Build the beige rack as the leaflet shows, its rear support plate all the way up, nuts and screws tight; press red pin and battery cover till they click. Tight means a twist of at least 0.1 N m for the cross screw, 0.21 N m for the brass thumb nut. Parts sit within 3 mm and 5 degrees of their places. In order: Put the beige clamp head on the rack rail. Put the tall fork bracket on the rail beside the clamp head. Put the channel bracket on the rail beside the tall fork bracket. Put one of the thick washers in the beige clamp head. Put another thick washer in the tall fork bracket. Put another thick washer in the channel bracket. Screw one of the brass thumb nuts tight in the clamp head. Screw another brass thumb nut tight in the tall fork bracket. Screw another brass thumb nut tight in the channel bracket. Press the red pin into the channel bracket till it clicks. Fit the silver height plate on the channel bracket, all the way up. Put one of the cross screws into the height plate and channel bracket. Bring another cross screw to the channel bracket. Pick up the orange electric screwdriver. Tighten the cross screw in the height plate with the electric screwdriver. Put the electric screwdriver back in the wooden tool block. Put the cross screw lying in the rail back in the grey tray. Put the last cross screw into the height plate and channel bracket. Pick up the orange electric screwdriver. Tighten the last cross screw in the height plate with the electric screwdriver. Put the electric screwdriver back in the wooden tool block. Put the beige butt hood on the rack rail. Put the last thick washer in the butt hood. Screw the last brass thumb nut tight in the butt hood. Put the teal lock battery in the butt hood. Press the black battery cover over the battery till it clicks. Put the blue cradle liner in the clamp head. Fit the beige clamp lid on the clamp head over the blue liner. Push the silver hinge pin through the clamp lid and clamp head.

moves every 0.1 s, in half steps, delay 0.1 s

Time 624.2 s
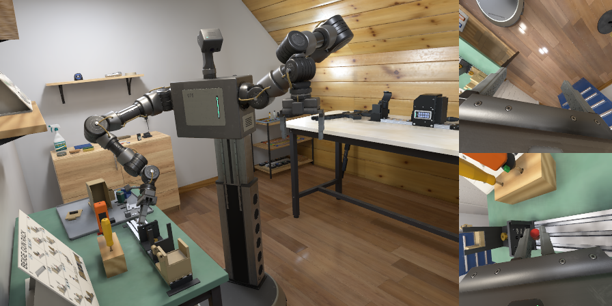C515 R395649547489572431447554566017e347555596 L555564506500600500589500454110e595483551

R502500501499516474500e467536557
R500498500500516472500e470532557
R502498501500516472500e476534555
R500498500500518472500e480530549
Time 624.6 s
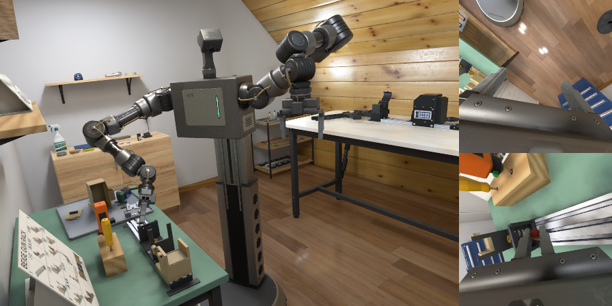C515 R395649548494573432465562570017e341562607 L555564506500600500589500454110e595483552

R502500501502518473500
R499500502502518473500
R502500501502516473500
R502500501502516473500
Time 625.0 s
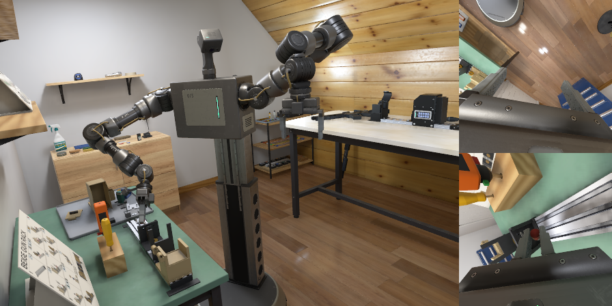C515 R395649548499575433485566574017e338566614 L555564506500600500589500454110e595483552

R502500501502516473500
R502500501504518474500
R501500503505518473500
R502500501505518473500
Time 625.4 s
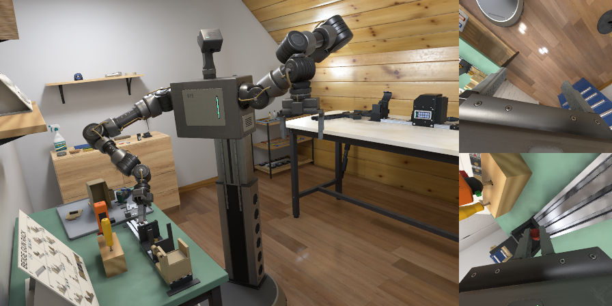C515 R396649548505575434503566575017e336567617 L555564506500600500589500454110e595483552

R502500501505516473500
R502500501506516475500
R501500503506518475500
R501502503506518475500
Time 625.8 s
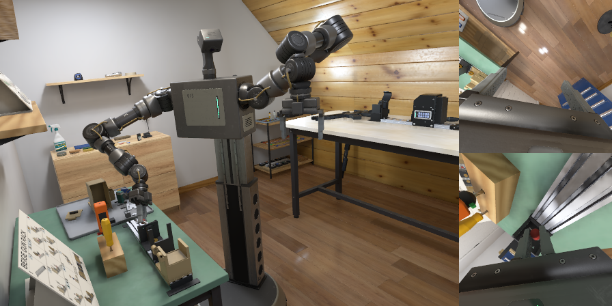C515 R396649548511576436525560576017e335567620 L555564506500600500589500454110e595483552

R502500501507518474500
R500500500508518475500
R502500501508518475500
R502502501508518475500
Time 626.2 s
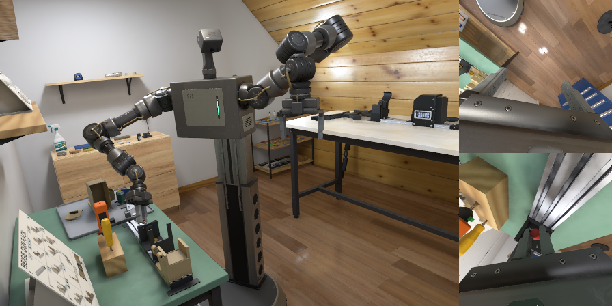C515 R396649548517577438544550574017e334568622 L555564506500600500589500454110e595483552

R501502503508518475500e497496505
R501502503507518476500
R502500501508518475500
R502502501510516476500
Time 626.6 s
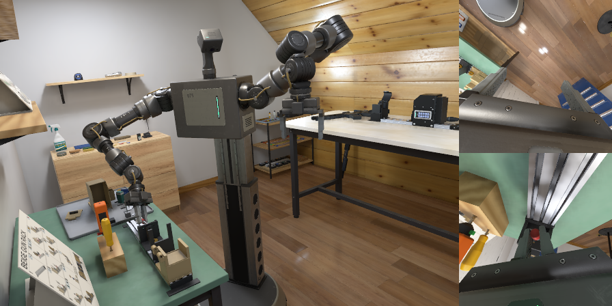C515 R396650548521577440558540571017e333567623 L555564506500600500589500454110e595483552

R502500501510518476500
R501502503512518477500
R501502503512518477500
R500502500512518477500
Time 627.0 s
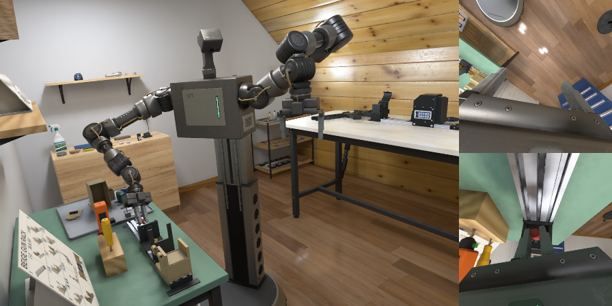C515 R397650549527577443573522565017e333568625 L555564506500600500589500454110e595483552

R502502501512516477500
R502502501510514480500
R500500500508512484500
R500500500506510487500
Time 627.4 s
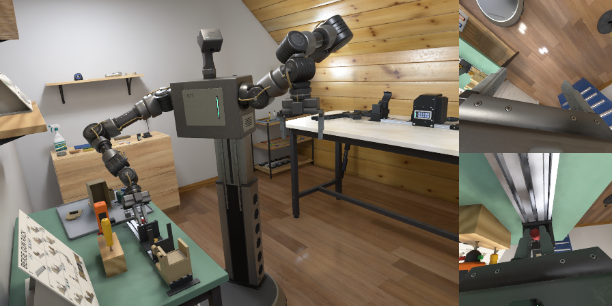C515 R397651549533577445581507558017e333568626 L555564506500600500589500454110e595483552

R499502502506508490500
R501502503
R502500501501502498500
hold
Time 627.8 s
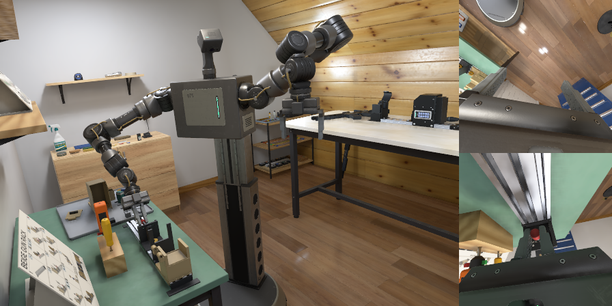C515 R397651549535577446584500554017e333569627 L555564506500600500589500454110e595483552

hold
hold
R507500488
R515500476
R521500469502500501500
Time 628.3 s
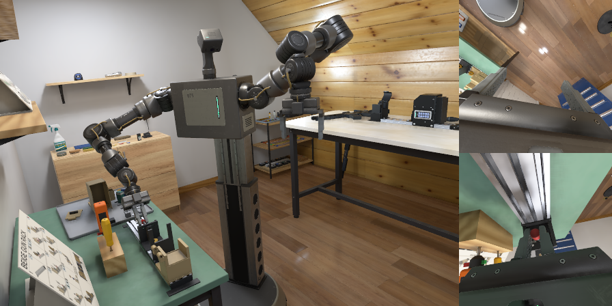C515 R397651549534577446584500554017e333569626 L555564506500600500589500454110e595483551

R519498469e516496463
R517498475e513496468
R510500483
R505500491
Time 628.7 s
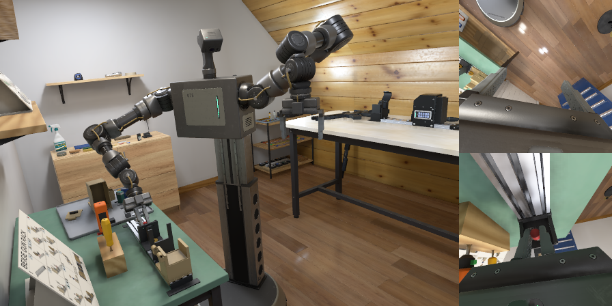C515 R401651543534577446584500554017e336569619 L555564506500600500589500454110e595483551

hold
R502500497
hold
hold
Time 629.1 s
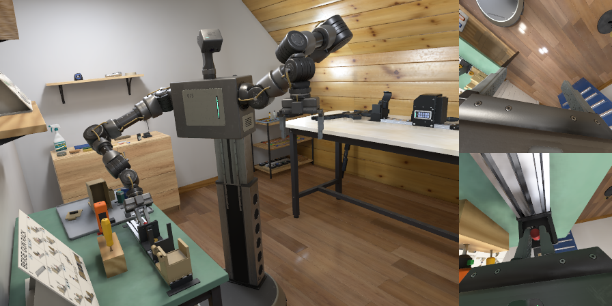C515 R402651542534577446584500554017e337569618 L554564506500600500589500454110e595483552

R503500495
R506500490
R508500486
R509500485
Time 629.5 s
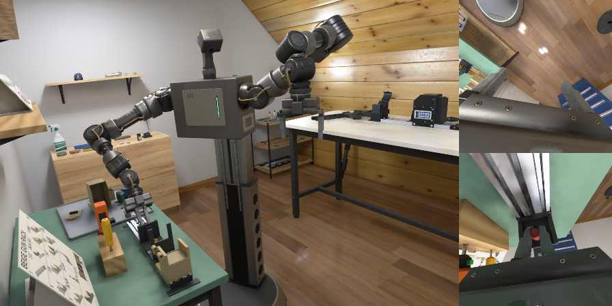C515 R402651542534577446584500554017e337569618 L555564506500600500589500454110e595483552

R508500486
R510500483
R511500481
R512500479
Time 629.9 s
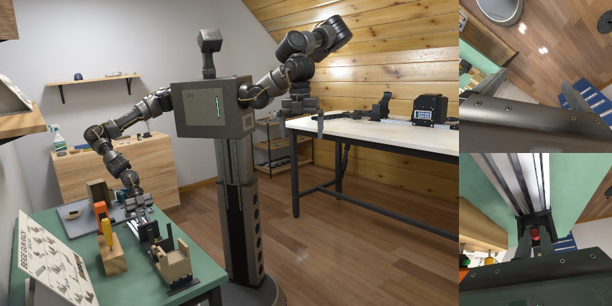C515 R403651540534578447584500554017e338569616 L554564507500600500589500454110e595483551

R507500488
R504500493
R500500500
R498500503
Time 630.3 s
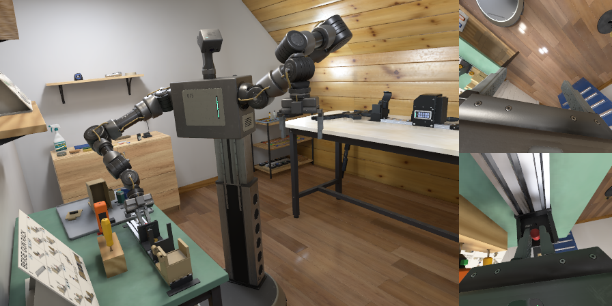C515 R403651539534578447584500554017e338569615 L554564507500600500589500454110e595483552

R498500503
hold
R498500503
hold
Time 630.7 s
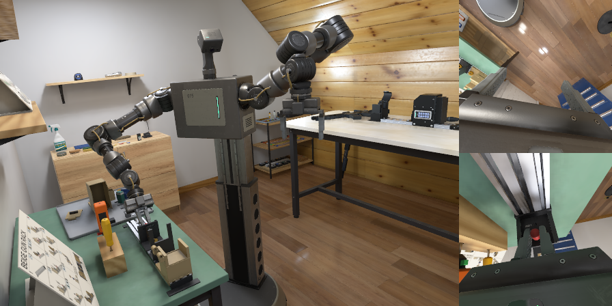C515 R403651539534577446584500554017e338570616 L555564506500600500589500454110e595483552

hold
R497498505500500500512
R498498503
hold
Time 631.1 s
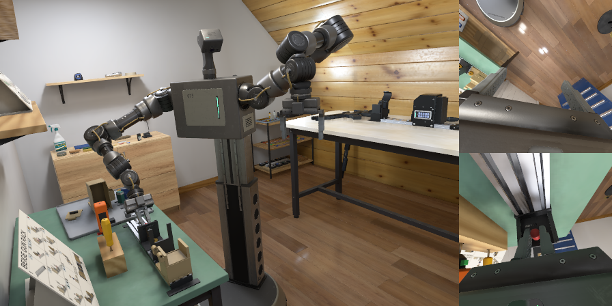C515 R403651540534577446584500554018e338570616 L555564506500600500589500454110e595483552

hold
R497496505
R493488512
R487478518
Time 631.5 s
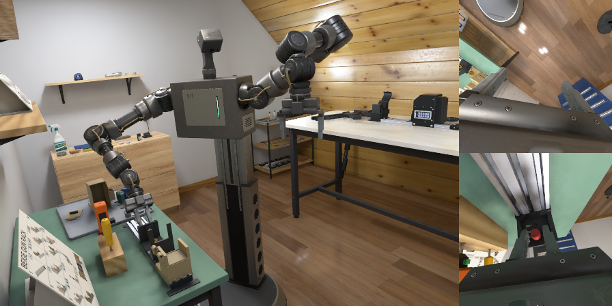C515 R403650540534577446584500554029e337570617 L554564506500600500589500454110e595483552

R485472521
R489478519
R494488513
hold
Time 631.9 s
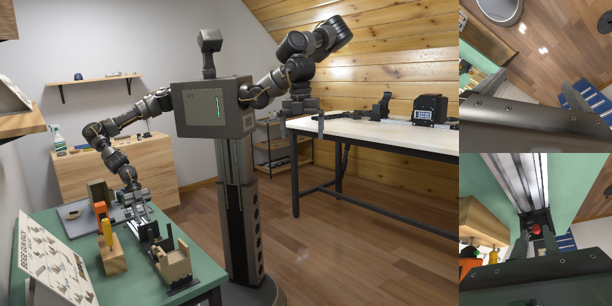C515 R400646544534577446584500554029e334567621 L555564506500600500589500454110e595483552

hold
hold
R499492502503498502540
R498482508509496505540
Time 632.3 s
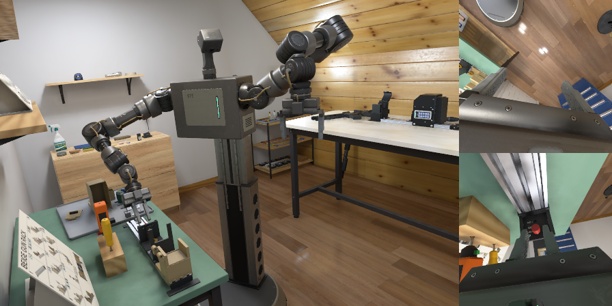C515 R400646544534577446584500554029e334566621 L555564506500600500589500454110e595483552

R493478515514492511540e501454468
R492482521521492515540
R492484521523492516530
R493488519519492514500
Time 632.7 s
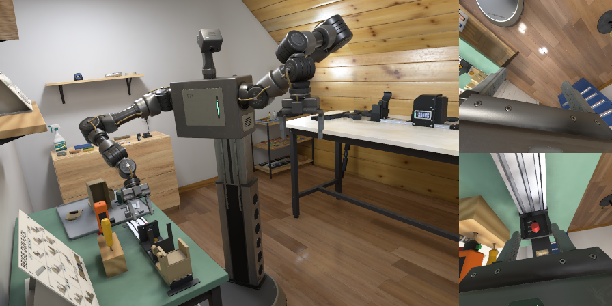C515 R399642547530584456582501557068e334559617 L555564506500600500589500454110e595483552

R493490515517494510500
R495494511512494507500
R496496507509496505500
hold
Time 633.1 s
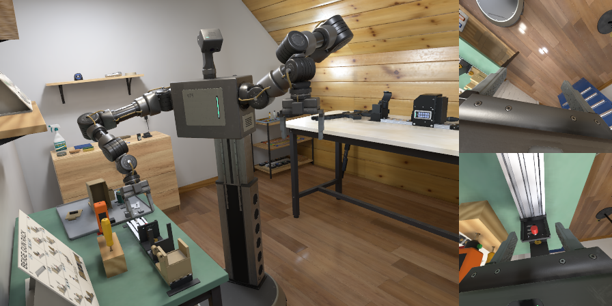C515 R398640550526590466579500561077e336553611 L555564506500600500589500454110e595483551

hold
hold
hold
B500500499
B500500491
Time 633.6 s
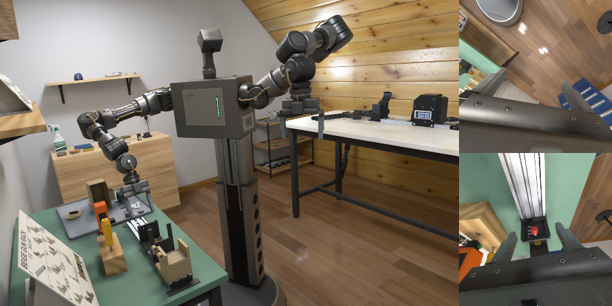C515 R398640550526591467579500561077e336552610 L555564506500600500589500454110e595483551

B500500475
L497500501 B500500457
R496500502 L493498500 B500500442
L491498499 B500500433
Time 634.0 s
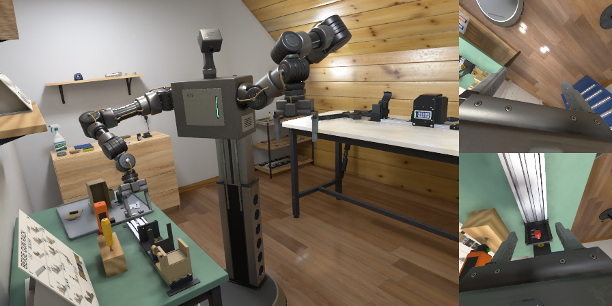C515 R394640554524591466582500558077e334552618 L549564503500600500587500450110e590483545

R495500504498502499500 B500500430
B500500432
R502500501 B500500438
B500500450
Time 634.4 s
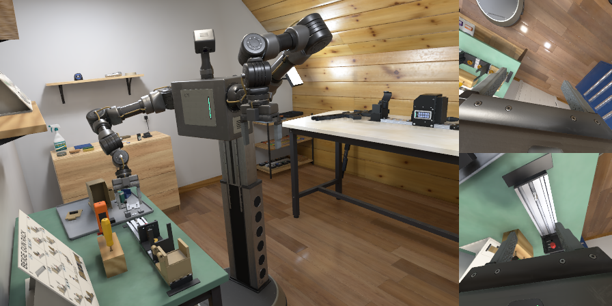C515 R376640574517591461592500539077e332552648 L517564492500600500574500433110e568483526

B500500468
R502500497 L504500500 B500500486
L507500500
R505498496
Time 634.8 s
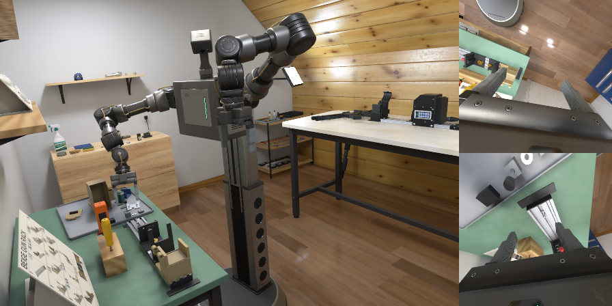C515 R370640586512590459596500529077e333553664 L501564489500600500567500426110e555483517

hold
hold
hold
hold
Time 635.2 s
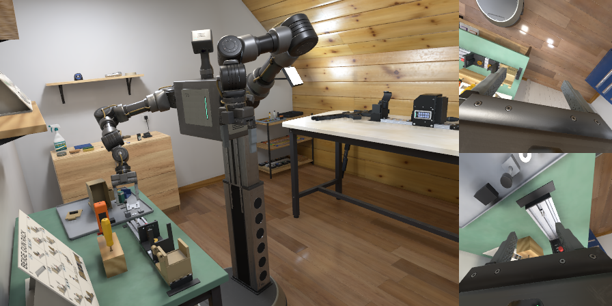C515 R371640585512590459596500529077e333553663 L503564489500600500567500426110e556483518

hold
hold
R498496515
R492494533
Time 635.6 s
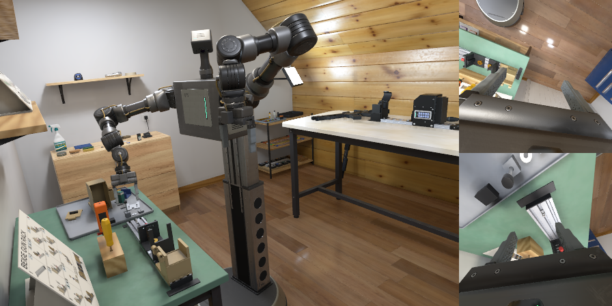C515 R371640585512590459596500529077e333553663 L502564489500600500567500426110e556483518

R484490561
R480486579
R474486597
R471492606500498500500
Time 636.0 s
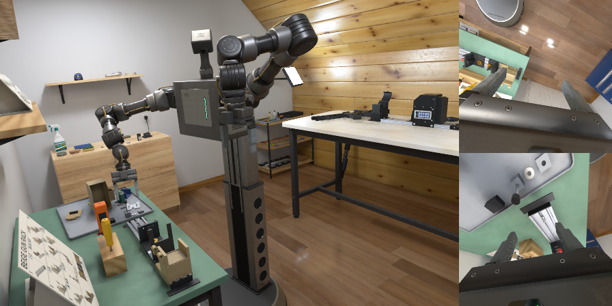C515 R368638594512590459596500529077e332551673 L502564489500600500567500426110e556483518

R471502613e505486622
R472512612e514488616
R472534604
R474554597
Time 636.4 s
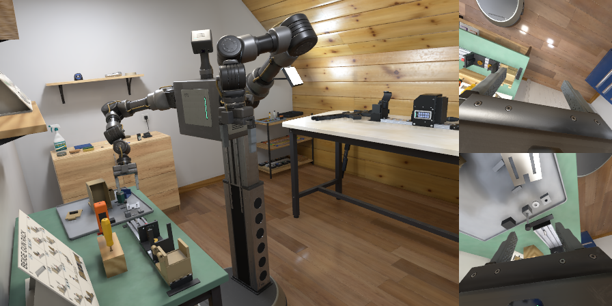C515 R363638615512590459595501530077e332549696 L502564489500600500567500426110e556483518

R475568588
R477566577
R483554560
R487540544
